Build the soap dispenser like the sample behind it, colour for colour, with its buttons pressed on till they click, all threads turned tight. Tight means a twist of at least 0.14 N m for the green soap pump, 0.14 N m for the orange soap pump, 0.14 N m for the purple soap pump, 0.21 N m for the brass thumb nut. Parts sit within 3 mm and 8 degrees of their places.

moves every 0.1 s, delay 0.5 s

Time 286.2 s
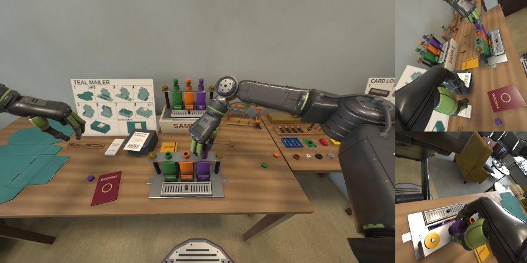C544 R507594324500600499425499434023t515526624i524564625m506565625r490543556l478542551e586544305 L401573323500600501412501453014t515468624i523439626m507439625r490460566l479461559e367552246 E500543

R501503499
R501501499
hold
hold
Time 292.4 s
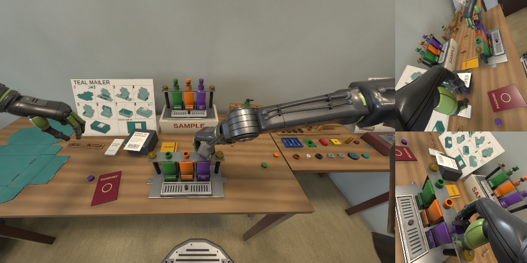C544 R506597324500600501435499576026t515524625i524566626m506567626r490540566l478539560e596527295 L401573323500600501412501453014t515468624i523439626m507439625r490460566l479461559e367552246 E500543

R500499499500553500500r500500497e449489517
R501499499500554500500i497484495r500500497l500500498
R501499499500554499500r500500497l500500498e447492510
R501499498500553499500e450495507
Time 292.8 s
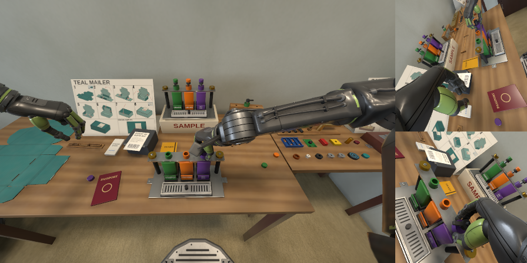C544 R506598324501600500455500589023t515527624i525565626m506566625r490540564l479539557e594528297 L401573323500600501412501453014t515468624i523439626m507439625r490460566l479461559e367552246 E500543

R501499498500553500500r500501497l500501498
R501500498500552500500e461494499
R501499498500548500500e464485493
R500499498500531500500r499501499l500501499
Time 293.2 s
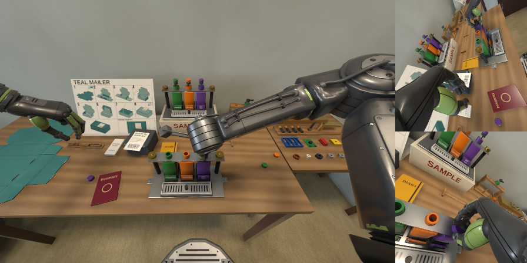C544 R506598324499600500523500597023t515527624i524564625m505565625r490540561l479540555e574526305 L401573323500600501412501453014t515468624i523439626m507439625r490460566l479461559e368552246 E500543

Re491497498
R501499498
Ri497483494r500501499
Rt502520494i497487496m500490496
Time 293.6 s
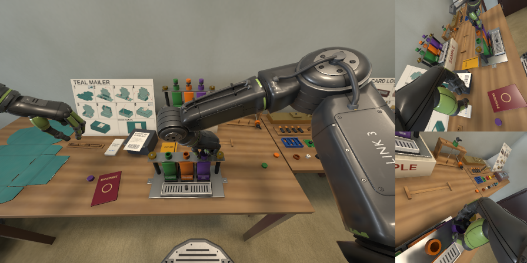C544 R506598324500600500590500543023t515527624i525565626m505565625r490541557l479541552e556524306 L401573323500600501412500453014t515468624i523439626m507439625r490460566l479461559e368552246 E500543

Rt500507499i499496499m500496499
R501497498t500499500i500501500m500501500r500499500
R501489498500493500500t500497500i500503500m500503500
R501480498500484500500t500496500i500504500m500505500
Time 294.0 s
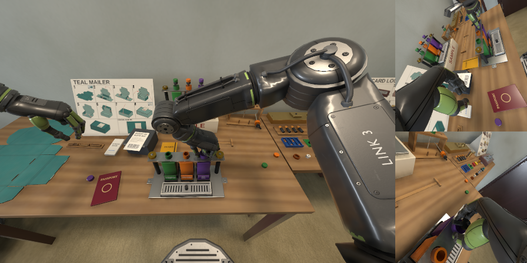C544 R506598324500600500597500526023t516527624i525565626m505565625r490542556l478542551e550521305 L401573323500600501412501453014t515468624i523439626m507439625r490460566l479461559e368552246 E500543

R501475499500471501500t499492499i499510499m500509499r500499502l501498503
R501476499500459501500t499494500i499508499m501506500r500499506l500499503
R502485500500452500500i499504500r500499505l500498505e533488492
R502495500500448500500e539495493
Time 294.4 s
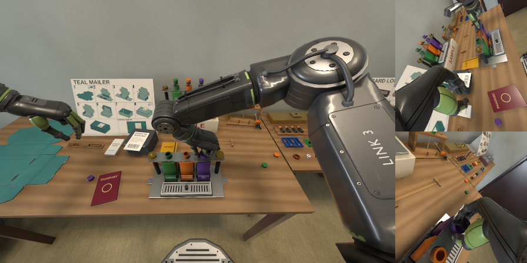C544 R507597324500600500597500526025t516526624i525566626m505567626r490542556l478542551e550521304 L401573323500600501412501453014t515468624i523439626m507439625r490460566l479461559e368552246 E500543

R501499499500447500500t500501500i500499500r500500502l500500503e545503494
R501499498500447500500r500500502l501500502
R501499498500447500500r500500502e552515491
R501499499500447501500r500500502l500500501
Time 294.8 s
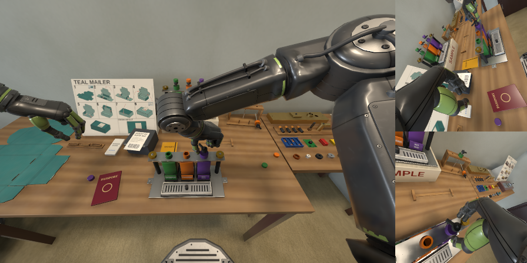C544 R507587324500600500572500570042t515518624i524576625m506575625r490540560l478541554e558515302 L401573323500600501412501453014t515468624i523439626m507439625r490460566l479461559e368552246 E500543

R502500499500451501500r500500502l500500501e542520488
R502500500500455500500r500500502e532511487
R501499500500458500500
R501498500500461501500
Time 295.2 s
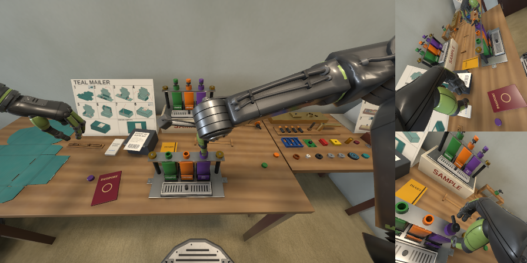C544 R506587324501600500500500600041t515519624i524575625m506575625r490540563l479540558e578516299 L401573323500600501412501453014t515468624i523439626m507439625r490460566l479461559e367552246 E500543

R501499500500463501500
R502500500500462500500e506532508
R502500500501460500500
R502500500501458500500
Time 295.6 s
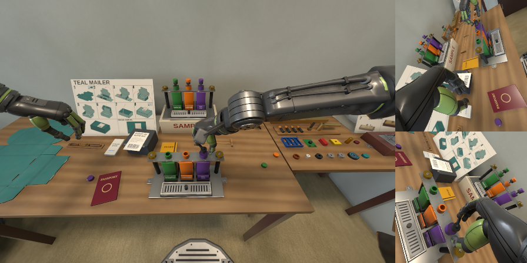C544 R506587324501600500433500574041t515519624i524575625m506575625r490540566l478540559e596523293 L401573323500600501412501453014t515468624i523439626m507439625r490460566l479461559e367552246 E500543

R501499499500455500500
R500499499500451500500
R500499499500448500500e464514522
R500501499500447500500
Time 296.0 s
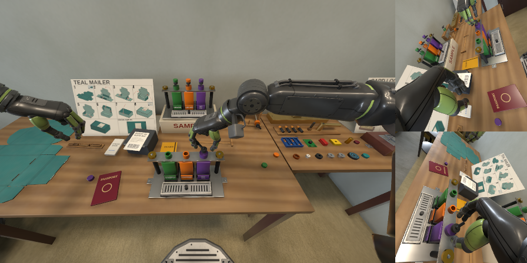C544 R507587324500600500403500526041t515519624i524575625m506575625r490540566l478540559e601533294 L401573323500600501412501453014t515468624i523439626m507439625r490460566l479461559e367552246 E500543

R501509499501448500500e457507518
R501519499501453500500
R501522499500465500500
R501522499500478499500
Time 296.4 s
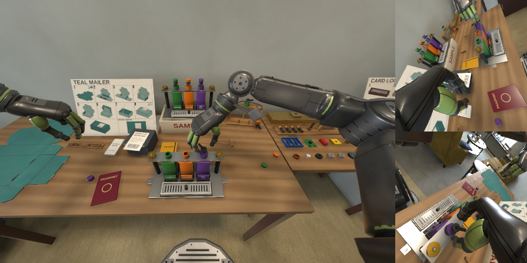C544 R507587325500600501409500458041t515519624i524575625m506575625r490540566l478540559e594545301 L401573323500600501412501453014t515468624i523439626m507439625r490460566l479461559e367552246 E500543

R502513499501489499500
R502504499
hold
hold
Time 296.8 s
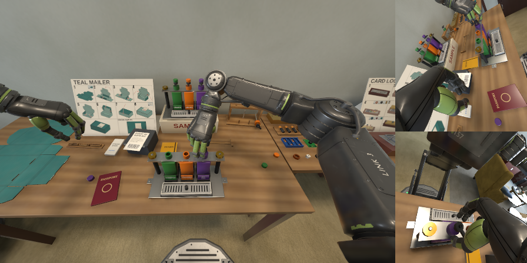C544 R507593324499600500460500408041t515519624i524575625m506575625r490540566l478540559e577549309 L401573323500600501412501453014t515468624i523439626m507439625r490460566l479461559e368552246 E500543

R500500499t500504500i500496500m500495500
Ri500495500
Rt500504500i500495500m500495500
Rt500503500i500495500m500495500
Rt500503500i500495500m500495500
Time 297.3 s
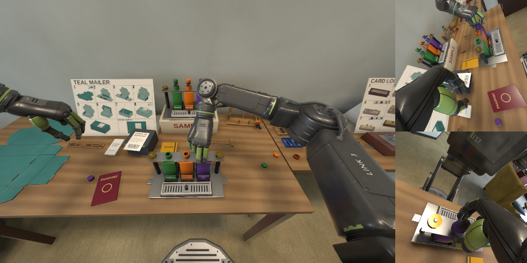C544 R507598324500600501474500403041t515519624i524575625m506575625r490540566l478540559e572553310 L401573323500600501411501453014t515468624i523439626m507439625r490460566l479461559e367552246 E500543

Rt500503500i500495500m500495500
Rt500499500i500495500m500495500
R501499499500504500500t500506499i500497499m500497499
R502499499500523500500t501518495i499493497m500492496r500500497l500500498e520499495
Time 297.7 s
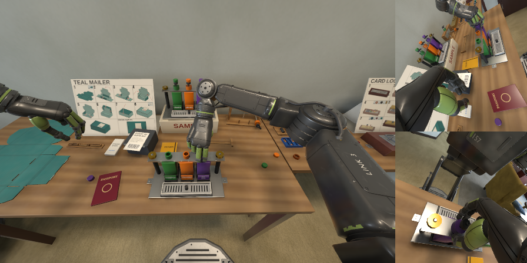C544 R507598324500600501474501403032t515523624i524570625m506570625r490540566l478540559e572553310 L401573323500600501412501453014t515468624i523439626m507439625r490460566l479461559e367552246 E500543

R502500499500544500500t503530490i498488496m499488494
R502499499500553501500t504530490i498487496m499487494r500500497l501500497e546496484
R502499499500555501500t504530490i498485496m500485494r500500497
R501499499500556500500t504529490i498485495r500500497l501501498
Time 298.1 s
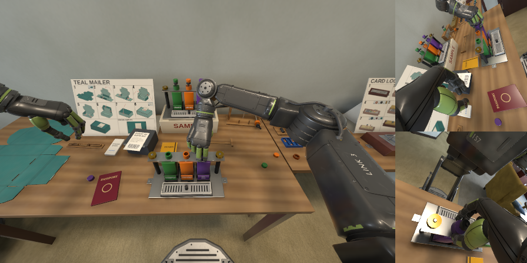C544 R507598324500600501473501404027t515523624i524565626m506565626r490540566l478540559e572553310 L401573323500600501412501453014t515468624i523439626m507439625r490460566l479461559e367552246 E500543

R501499499500554500500r500500497l500501498e534477479
R501499498501547501500i497485495m499484493r500500497l500500498
R501499498501540501500l500500498
R501499498500537501500r500501498l500501498e506474490
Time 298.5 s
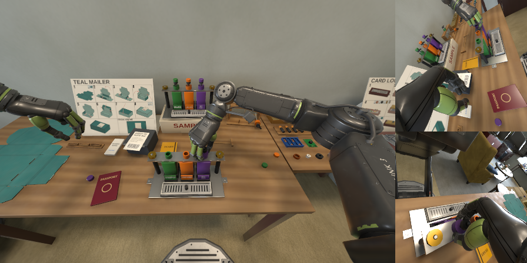C544 R507598324500600501421501439023t515527624i524565625m505565625r490540563l479540556e586552306 L401573323500600501411501454014t515468624i523439626m507439625r490460566l479461559e367552246 E500543

R501499498500535500500
R501500498500534500500e493474497
R501500498500535500500t505529489r499501499l500501499
R502500498500538500500
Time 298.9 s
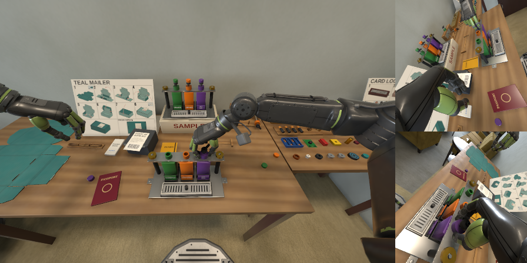C544 R507598324501600501400501509023t514527624i525565625m507565625r490540559l479540554e600544298 L401573323500600501412501453014t515468624i523439626m507439625r490460566l479461559e367552246 E500543

R501499498500541500500
R501499498500545499500r500501499e467489515
R501500498500550499500
R500500498501554499500e447489519
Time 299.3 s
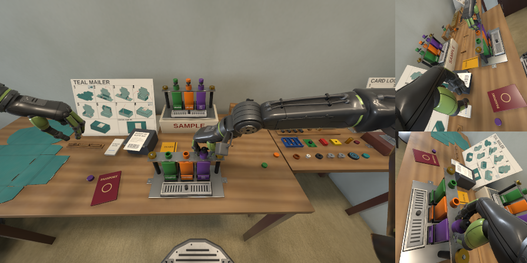C544 R507598324500600500418500558023t514527624i525565625m506565625r490541558l478541552e600533295 L401573323500600501412501453014t515468624i523439626m507439625r490460566l479461559e367552246 E500543

R500499498500555499500
R501499499500555499500e446497512
R501499499500555499500
R500499498500555499500e456504507
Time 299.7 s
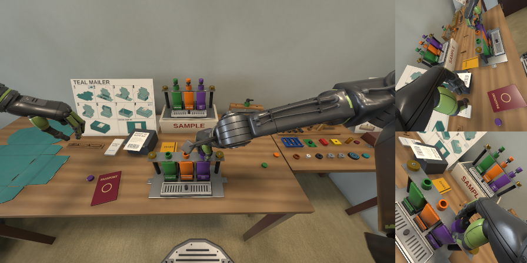C544 R507598324500600499469500595023t516528624i525565625m506565625r490542556l478542551e591529299 L401573323500600501412501453014t515468624i523439626m507439625r490460566l479461559e367552246 E500543

R501499498499555499500e457492499
R501499498500548499500e464485494
R501498498500528500500t509529490r500501499
Rt512529490
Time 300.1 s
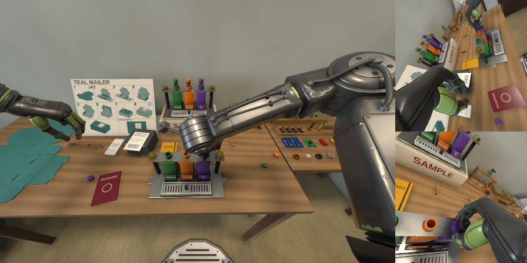C544 R507598324499600500549500587023t516527624i525565625m506565625r490542556l478542551e570526305 L401573323500600501412501453014t515468624i523439626m507439625r490460566l479461559e367552246 E500543

hold
R501499498500500500500t514529489
Rt509520494i497490497m499489496
Rt501505499i499498499m500498499
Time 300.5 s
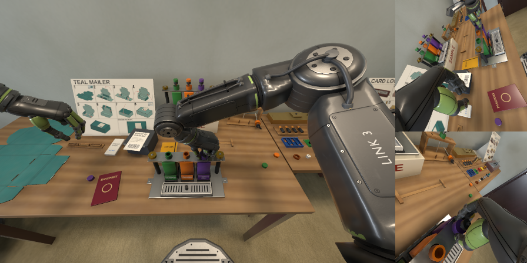C544 R507598324500600500595500532023t509528623i525564625m507567626r490542556l478542551e553523305 L401573323500600501411501453014t515468624i523439626m507439625r490460566l479461559e368552246 E500543

Rt499499500i500501500m500502500
Rt500497500i500503500m500504500
Rt501494500i500506500m500506500r500499501l500500501
Rt503490500i499510500m500510500r500498504l501498503
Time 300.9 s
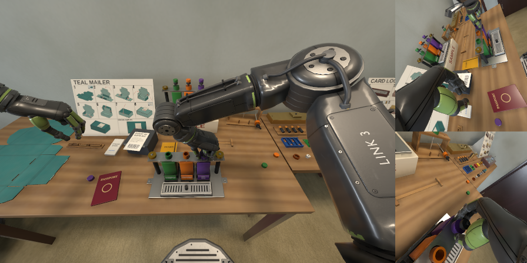C544 R507598324500600500596500529022t511527624i525565625m506565625r490543556l478542551e551523306 L401573323500600501412501453014t515468624i523439626m507439625r490460566l479461559e367552246 E500543

Rt504493500i499507500m500506500l501497504
Rt503497501r500499506l500499504
Rt502501500i499500500m500502500r500499505l500500503
Rt501501500m500502500r500500504l500500503
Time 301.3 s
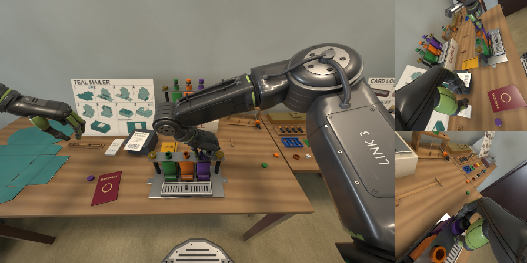C544 R507598324500600499596500529028t510525624i525568625m506568625r490543556l478542551e551523306 L401573323500600501412501453014t515468624i523439626m507439625r490460566l479461559e368552246 E500543

Rt501501500r500500502
Rm500503500r500500502l500500502
R501499499
Rl501500501
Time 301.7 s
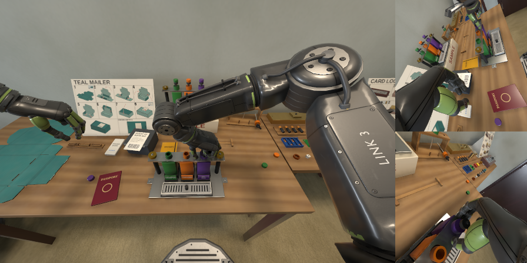C544 R507598324500600499596500529043t514517624i524576625m506574625r490541562l478540556e551523306 L401573323500600501412501453014t515468624i523439626m507439625r490460566l479461559e368552246 E500543

Rm500502501l501499501
R501496499e498495498
R501486499e497484492
R501476499m500499500e497478489
R501472499e499479489
R501476499e499482490
